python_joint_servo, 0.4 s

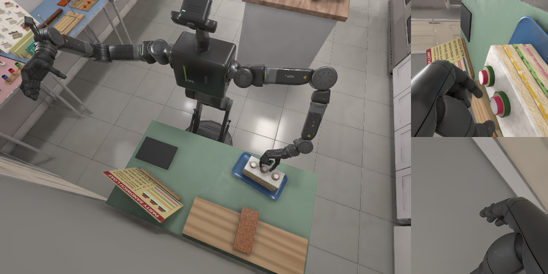R joints 69 73 -17 94 -81 60 -107, 477 -378 1474, 43 88 -18, 90 -43 5, 96, tips 15 -12 123, 21 106 124, 4 106 125, -13 107 122, -28 104 102. L joints 34 107 -77 101 -2 47 2, 306 477 984, 70 -7 -71, 10 99 0, 22, tips 15 -21 124, 15 -73 125, 7 -43 75, -10 -40 66, -21 -39 59. Torso joints 389. Base. Camera 683 306 1993, -38 -17 -91, -37 93 -2
right.servo_j([1.198, 1.273, -0.302, 1.634, -1.408, 1.039, -1.875])
right.gripper.move(0.096)
right.move_thumb(0.015, -0.012, 0.123)
right.move_index(0.021, 0.106, 0.124)
right.move_middle(0.004, 0.106, 0.125)
right.move_ring(-0.013, 0.107, 0.122)
right.move_little(-0.028, 0.104, 0.102)
left.servo_j([0.587, 1.865, -1.336, 1.754, -0.028, 0.825, 0.033])
left.gripper.move(0.022)
left.move_thumb(0.015, -0.021, 0.124)
left.move_index(0.015, -0.073, 0.125)
left.move_middle(0.007, -0.043, 0.075)
left.move_ring(-0.010, -0.040, 0.066)
left.move_little(-0.021, -0.039, 0.059)
torso.move(0.389)
base.move(0.000, 0.000, 0.000)

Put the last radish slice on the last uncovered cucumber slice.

left.servo_j([0.620, 2.082, -1.372, 1.834, 0.016, 0.959, 0.016])
left.gripper.move(0.056)
left.move_thumb(0.015, 0.004, 0.125)
left.move_index(0.015, -0.098, 0.126)
left.move_middle(0.007, -0.043, 0.074)
left.move_ring(-0.010, -0.041, 0.066)
